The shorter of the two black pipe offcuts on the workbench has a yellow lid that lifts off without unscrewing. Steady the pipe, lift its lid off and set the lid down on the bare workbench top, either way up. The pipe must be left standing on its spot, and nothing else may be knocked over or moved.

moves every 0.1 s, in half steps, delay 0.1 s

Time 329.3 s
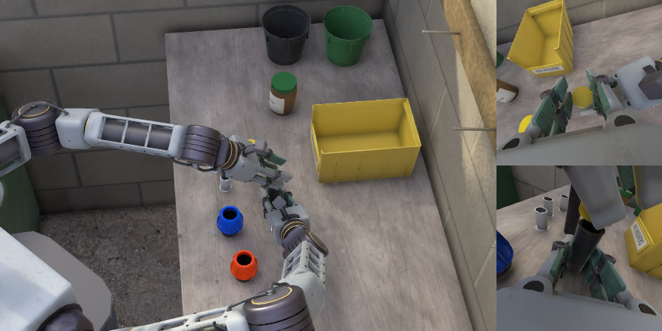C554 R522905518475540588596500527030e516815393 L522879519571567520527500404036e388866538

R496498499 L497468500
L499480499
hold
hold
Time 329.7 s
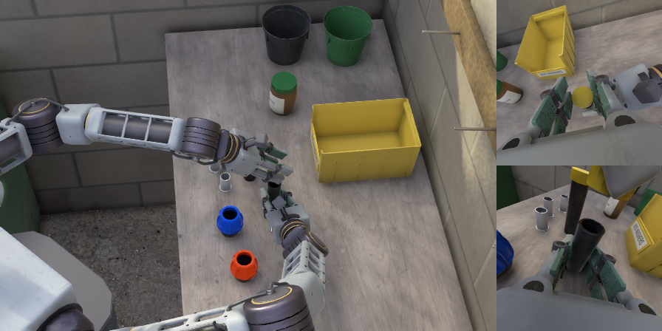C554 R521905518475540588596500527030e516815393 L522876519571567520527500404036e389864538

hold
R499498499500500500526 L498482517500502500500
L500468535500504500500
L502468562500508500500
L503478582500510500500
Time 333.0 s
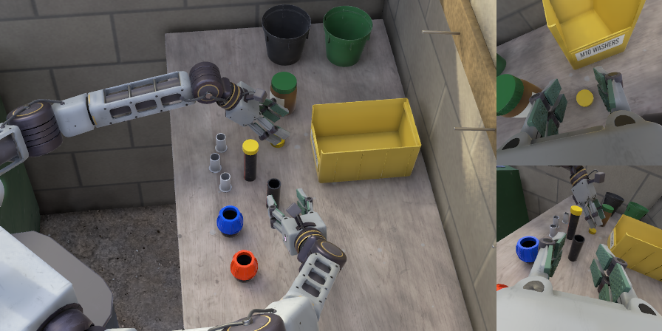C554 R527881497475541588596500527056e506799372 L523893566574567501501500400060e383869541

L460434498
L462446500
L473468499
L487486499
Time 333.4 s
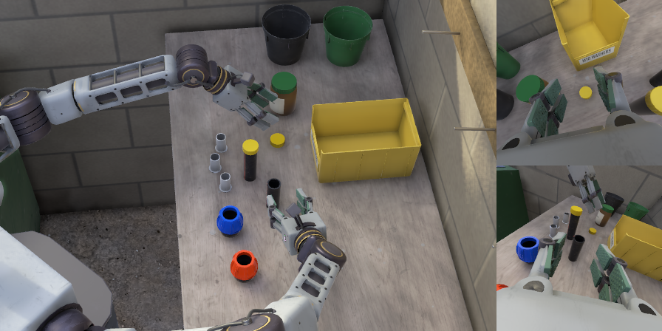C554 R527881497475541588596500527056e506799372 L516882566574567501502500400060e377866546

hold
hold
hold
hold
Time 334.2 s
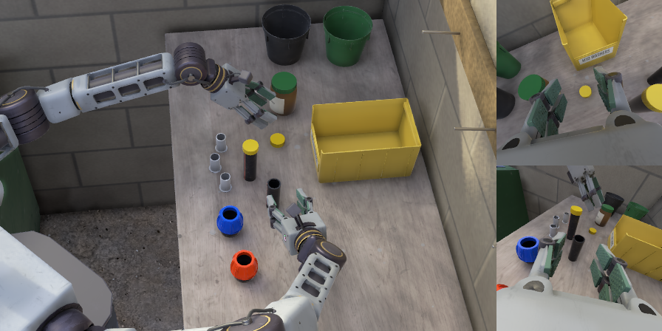C554 R527881497475541588596500527056e506799372 L516882566574567501501500400060e377866546

hold
hold
hold
hold
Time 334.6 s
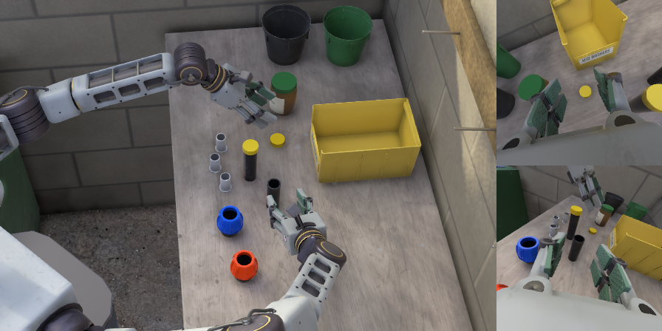C554 R527881497475541588596500527056e506799372 L516882566574567501501500400060e377866546

done
